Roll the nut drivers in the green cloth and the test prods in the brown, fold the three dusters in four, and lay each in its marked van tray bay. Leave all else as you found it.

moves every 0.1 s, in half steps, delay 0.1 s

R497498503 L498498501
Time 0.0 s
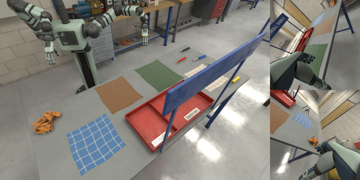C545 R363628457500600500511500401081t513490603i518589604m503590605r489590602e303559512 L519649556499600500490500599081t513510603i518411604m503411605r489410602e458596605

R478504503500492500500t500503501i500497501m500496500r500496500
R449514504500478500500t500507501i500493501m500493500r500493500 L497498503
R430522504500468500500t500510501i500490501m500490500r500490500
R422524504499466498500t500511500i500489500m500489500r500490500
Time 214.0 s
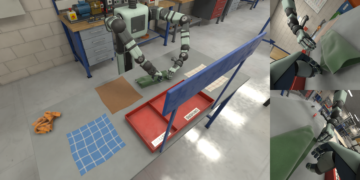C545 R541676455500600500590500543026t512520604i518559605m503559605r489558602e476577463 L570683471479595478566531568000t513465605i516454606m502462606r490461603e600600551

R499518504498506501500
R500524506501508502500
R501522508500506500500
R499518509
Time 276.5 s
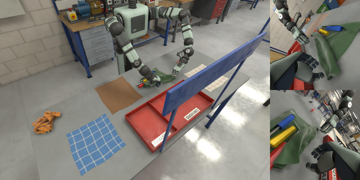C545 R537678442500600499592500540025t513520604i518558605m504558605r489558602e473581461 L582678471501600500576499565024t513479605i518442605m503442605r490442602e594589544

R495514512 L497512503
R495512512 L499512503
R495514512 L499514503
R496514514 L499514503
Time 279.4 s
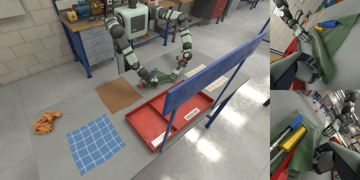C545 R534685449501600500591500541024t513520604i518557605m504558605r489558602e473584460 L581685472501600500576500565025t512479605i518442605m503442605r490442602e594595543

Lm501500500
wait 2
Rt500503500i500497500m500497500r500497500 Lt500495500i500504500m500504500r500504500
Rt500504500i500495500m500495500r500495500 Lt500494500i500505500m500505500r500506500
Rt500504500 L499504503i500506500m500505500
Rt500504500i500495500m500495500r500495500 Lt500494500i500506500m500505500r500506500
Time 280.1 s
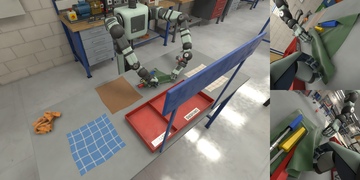C545 R534685449501600500591499541020t513522604i518555605m504555605r489556602e473584460 L581685472501600500576499565020t512477605i518445606m504445605r490445602e594595543

Rt500503500i500495500m500495500r500495500 Lt500495500i500506500m500505500r500506500
Rt500503500i500495500m500495500r500495500 Lt500495500i500506500m500505500r500506500
Rt500504500i500494500m500495500r500495500 Lt500495500i500507500m500505500r500506500
Ri500498499m500495500r500495500 L501504504500500500500t500494500i500508500m500506500r500506500
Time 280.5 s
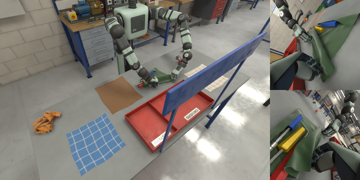C545 R534685448501600500591499541011t513526604i518551606m504549605r489550602e473584461 L581685472501600500576500565008t512471605i518450606m504450606r489452603e594595542

Rt500504500i500499499m500495500r500495500 Lt500494499i500509498m500506499r500506500
Rt500504500m500495500r500495500 L501506504t501493499i500505498m500506499r500506499
Rt500504500m500495500r500495500 Lm500506500
Rt500504500m500495500r500495500 Lt501498500m500505500
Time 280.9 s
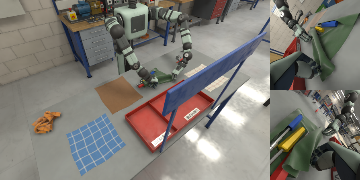C545 R534685448501600500591499541004t513530604i518550605m504543605r489544602e473584460 L581685471500600500576500565000t512468605i518457606m504457605r489459603e594595543

Rt500504500m500496500r500496500 Lt501496499i500504499m500501499r500501500
Rt499504500i500499500 Lt502485495i499511496m500504497
Rt499505500 Lt503474489i498516493m500507496
Rt499505500 Lt504469484i497520490m501509495
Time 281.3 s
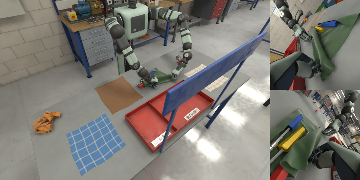C545 R534685448501600500591499541000t513534605i518551605m504539606r489539602e473584461 L581685471501600500576500565000t512467605i519457606m503458606r489462602e594595543

Rt500506499
Rt501511496i500494498m500496498
Rt502521490i499488496m501493496
Rt503527484i499483493m501490494
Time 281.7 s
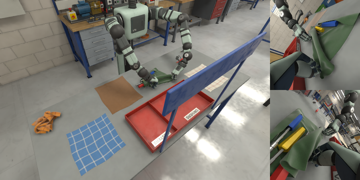C545 R534685448501600500591499541000t513538605i518551605m503539606r489539602e473584461 L581685471501600499576500565000t511465605i518458605m506458605r489462602e594595543

Rt503525486
hold
R497506503t502523487m500495497
hold
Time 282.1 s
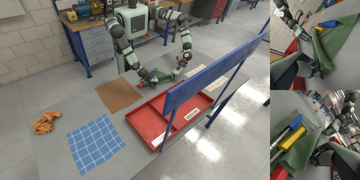C545 R534685448501600500591499541000t514542603i519550605m504532602r489539602e473584461 L581685471500600499576500565000t511465605i518458605m507458606r489462602e594595543

R495506504
hold
hold
hold
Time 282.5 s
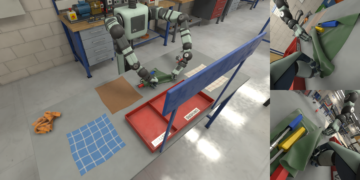C545 R534685448501600499591499541000t514542603i519550605m504532602r489539602e473584461 L581685471500600499576500565000t511465604i518459605m507457606r489462602e594595543

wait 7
R497496503 L500498506
R499488503501502504500 L501488508
R503480501 L499480509
R503476503 L496476508
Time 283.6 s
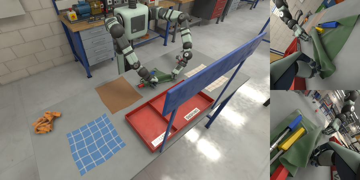C545 R534683448499600500592501540000t514543603i519550605m504532602r489539602e473582461 L581683472501600500576500565000t510465604i518459605m507457606r489462602e594593544

R502476506 L496476508
R502476506 L496476508503500501500
R503478501 L496476506
R504476499 L496476506
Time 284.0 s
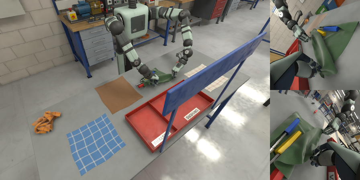C545 R535679449499600500592501540000t514543603i519550605m504532602r489539602e473579462 L580679473500600501576499565000t510465604i518459605m507457606r489462602e595589544

R502476499 L496476506
R502476499 L496476506
R502476499 L494476506
R503476501 L494476506
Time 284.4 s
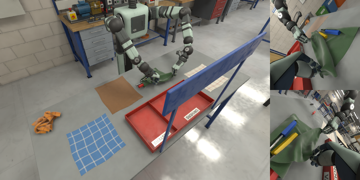C545 R536673448499600500592501540000t514543603i519550605m504532602r489539602e472575463 L579673474500600501576499565000t510465604i518459605m507457606r489462602e595584546

R504476499 L494476506
R502478499 L496478506
R502484499 L497486503
R501494502 L497494503
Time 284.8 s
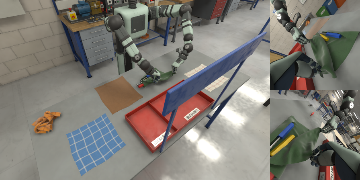C545 R536669448499600500592501540000t514543603i519550605m504532602r489539602e472573463 L579669475500600501576499565000t510465604i518459605m507457606r489462602e595581547

hold
R499500503
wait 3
R499496503 L499496503
R499484503e501492497 L499484503e502492499
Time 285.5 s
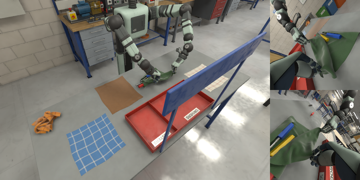C545 R536669448499600500592501540000t514543603i519550605m504532602r489539602e472572463 L578669475500600501576499565000t510465604i518459605m507457606r489462602e595581547

R499466503e501474497 L501468502e502476499
R499454503e504462499 L501456502e499462498
R499450503e504460499 L499450504e497458497
R499454503e504462499 L499452503e497458499
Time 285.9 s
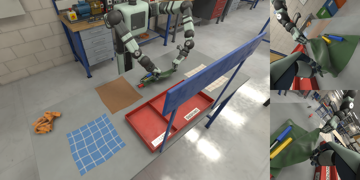C545 R536662448499600500592501540000t514543603i519550605m504532602r489539602e471566463 L579662475500600501576499565000t510465604i518459605m507457606r489462602e596575548

R499464503e506470498 L499464503e499468496
R499482503e506486498 L499482503e499486496
Re504502499 Le501500496
hold
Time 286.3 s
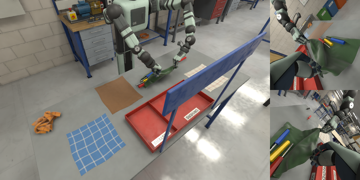C545 R536656448499600500592501540000t514543603i519550605m504532602r489539602e472559463 L578656475500600501576499565000t510465604i518459605m507457606r489462602e596568548

R501496502
hold
hold
hold
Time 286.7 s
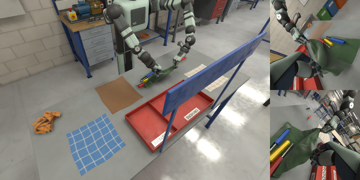C545 R536655448499600500592501540000t514543603i519550605m504532602r489539602e472559463 L578656475500600501576499565000t510465604i518459605m507457606r489462602e596567548

hold
hold
R494488502501500497500 L495486504496498501500
R492476502502502493500 L492474507493498504500
R490472503503502491500 L490468508494498506500
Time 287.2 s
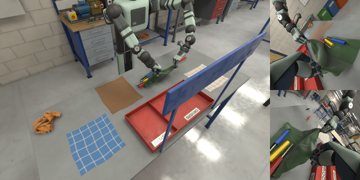C545 R536653447502600501592498539000t514543603i519550605m504532602r489539602e469557463 L578653475498600498575502566000t510465604i518459605m507457606r489462602e597566550

R489472504504500492500 L490470508494498506500
R490472501504500492500 L490470508494496506500
R492474502503502491500 L490470508494496508500
R492474502504502492500 L491470505494498506500
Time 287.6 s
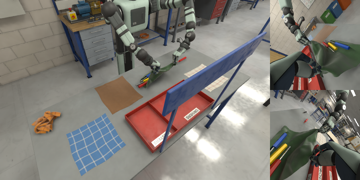C545 R534648448508600504592491539000t514543603i519550605m504532602r489539602e464555463 L575647476493600494573509567000t510465604i518459605m507457606r489462602e599563554

R490472503504502492500 L492470507494498506500
R490474503503500491500 L490470508494498506500
R490474503503500491500 L490470508494496506500
R492472501504502492500 L490470508494496506500
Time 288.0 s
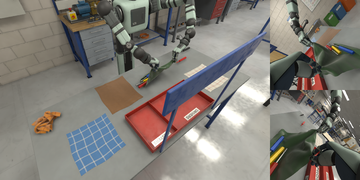C545 R533643448514599506591485538000t513543603i519550605m504532602r489539602e460554463 L574641477490599489572515568000t510465604i518459605m507457606r489462602e601561557

R492472502504502492500 L490470508494498506500
R490474503504500492500 L492470507494498506500
R490474503501500491500t503520488 L492472507494498508500
R492474502501502491500 L490470508494496508500
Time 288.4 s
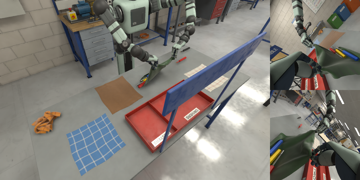C545 R531636448520598508590478537000t513544602i519550605m504532602r489539602e453552464 L571634477484597484569522569000t510465604i518459605m507457606r489462602e603559563

R492472502504502492500 L490470508494496506500
R492472502504502492500 L492468507493496504500
R495474504502500493500 L494470506494498506500
R497474503502500493500 L496468508494496506500
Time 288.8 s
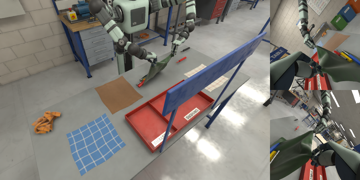C545 R530631448525596510590473535000t513544602i519550605m504532602r489539602e449552464 L569629478481596480567528569000t510465604i518459605m507457606r489462602e604558566

R497474503504500492500 L496468508496496506500
R497474503504500492500 L496470508495496504500
R497474503502502493500 L496468506493496504500
R497474505502502493500 L494468506494496506500
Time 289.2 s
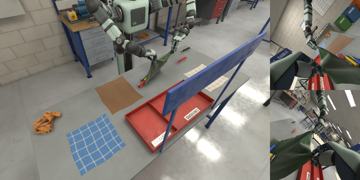C545 R530625448531594512588467534000t513544602i519550605m504532602r489539602e445551465 L568621479478594474563534570000t510465604i518459605m507456606r489462602e605556571

R497474505504500492500 L494468508496496506500
R497474503504500492500 L496468508496496506500
R496474501502502493500 L496468508494496506500
R497474503502502493500 L494470508493498504500
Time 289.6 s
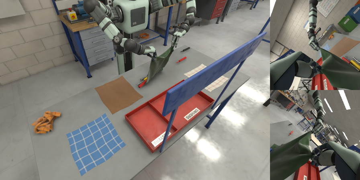C545 R529620448536592514586461532000t513545602i519550605m504532602r489539602e441551466 L567615480475592470559539570000t510465604i518460605m507456606r489462602e606554576

R497476505502500493500 L494470508495498504500e505504515
R497484503 L497480505497498503500e505506509
hold
hold
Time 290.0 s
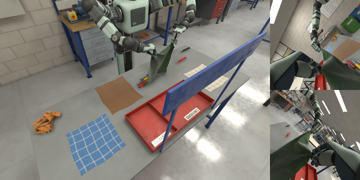C545 R529617449539591515585458532000t513545602i519550605m504532602r489539602e439551466 L567610481473591467558542570000t510465604i518460605m507456606r489462602e606555578

hold
hold
R499498504
R500498506
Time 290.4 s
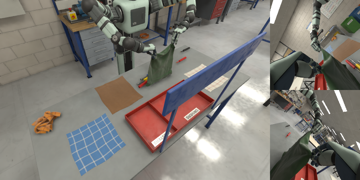C545 R529617448539591515585458532000t513545602i519550605m504532602r489539602e439551466 L567611480473591467558542570000t510465604i518460605m507456606r489462602e606555578

R500498506
hold
hold
R499498503
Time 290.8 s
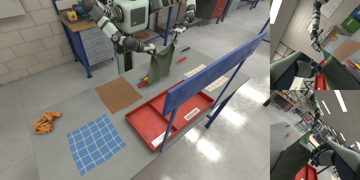C545 R529617449539591515585458532000t513545602i519550605m504532602r489539602e439550466 L567611480473591467558542570000t510465604i518460605m507456606r489462602e606555578

hold
hold
hold
hold
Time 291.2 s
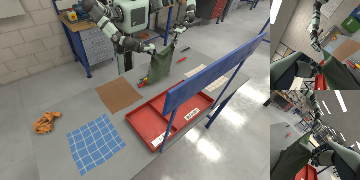C545 R529617449539591515585458532000t513545602i519550605m504532602r489539602e439550467 L567611480473591467558542570000t510465604i518460605m507456606r489462602e606555578

hold
hold
hold
hold
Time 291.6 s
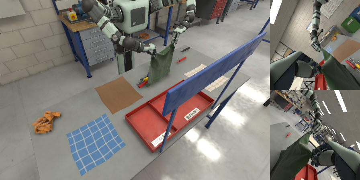C545 R529617449539591515585458532000t513545602i519550605m504532602r489539602e439550467 L567611480473591467558542570000t510465604i518460605m507456606r489462602e606555578

hold
hold
R506484504 L507488502
R515470506e501496502 L518478503
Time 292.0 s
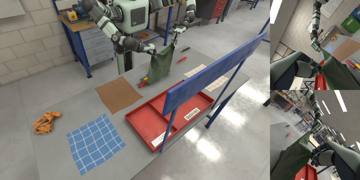C545 R529617449539591515585458532000t513545602i519550605m504532602r489539602e439550467 L567611480473591467558542570000t510465604i518460605m507456606r489462602e606555578

R517464507e503494503 L522474503
R515464508 L520474504
R518464509499500498500 L518474503
R517464507 L520474502
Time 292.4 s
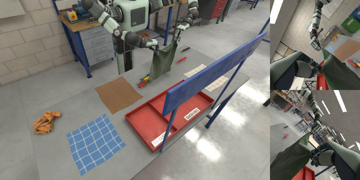C545 R533608450539591515585458532000t513545602i519550605m504532602r489539602e440548468 L572604481473591467558542570000t510465604i518460605m507456606r489462602e606553581

R515464506 L520474502
R515466508 L520474502
R517464507 L520474502
R516464505 L520476504
